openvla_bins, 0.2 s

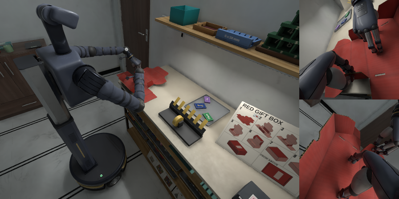R -116 -137 1328, 10 69 72, -41 -63 66, 87, tips 14 -4 125, 23 98 126, 6 99 125, -10 41 64, -21 40 58. L -117 -279 1415, 15 73 67, -82 -29 50, 0, tips 15 -38 123, 24 -48 124, 6 -54 125, -10 -43 56, -22 -42 51. Base. Camera 807, 2 -74 -67

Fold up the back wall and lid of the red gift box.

128 128 128 128 128 128 234 128 128 128 128 128 128 128 128 128 128 128 129 128 128 128 121 129 122 136 135 127 0 128 128 128 128 128 128 128 128 128 128 128 128 128 128 128 128 128 128
